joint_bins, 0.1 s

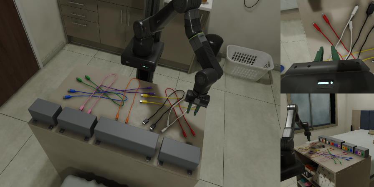R joints -50 53 68 -7 55 55, 526 414 923, 12 0 -99, -3 -100 0, 25. Torso joints 487. Base. Camera 1232 287 1739, -66 -15 -74, -30 95 7

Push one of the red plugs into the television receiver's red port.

135 132 119 132 127 93 59 128 128 128 128
